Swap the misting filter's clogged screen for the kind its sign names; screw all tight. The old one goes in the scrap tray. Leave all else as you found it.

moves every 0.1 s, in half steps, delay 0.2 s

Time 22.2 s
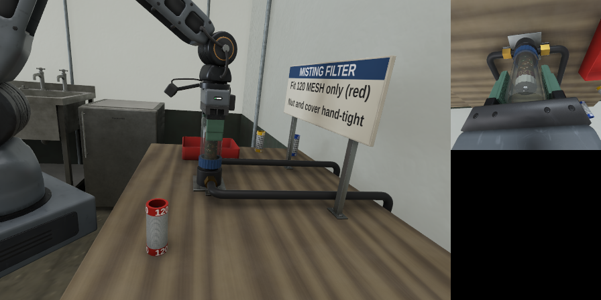C516 R496537398501600500478500598053e427449365

hold
hold
hold
R500500500500500500512
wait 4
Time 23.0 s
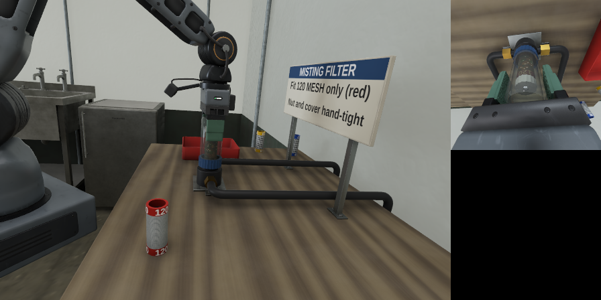C516 R496537398501600500478500598062e427449365

hold
R498498500500524502500
R498496500500570502500
R500496500500606500500
R502498500500622500500
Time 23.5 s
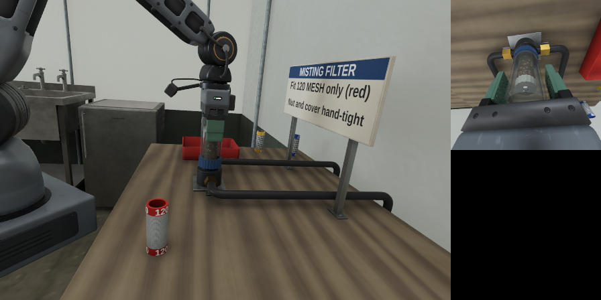C516 R495536398500600500491500600065e427449365

R500500500500624500500
R500502500500624500500
R500500500500624500500
R500500500500624500500
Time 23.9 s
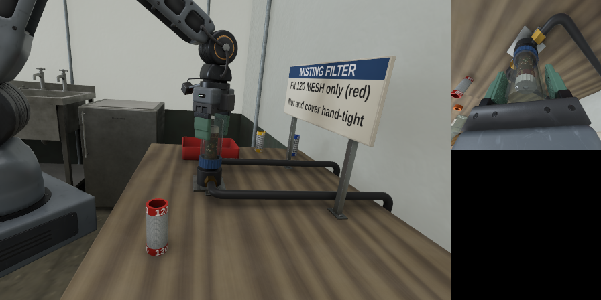C516 R495536398500600500570500571065e427449365

R500500500500622502500
R500500500500622502500
R500500500498624500500
R500500500498624500500
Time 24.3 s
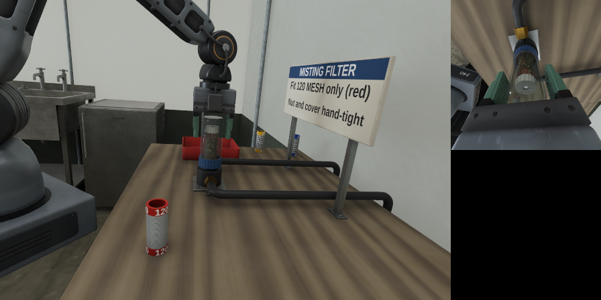C516 R495536398500600500600500490065e427449365

R500502500500624500500
R500502500500624500500
R500500500500624500500
R500500500500624500500
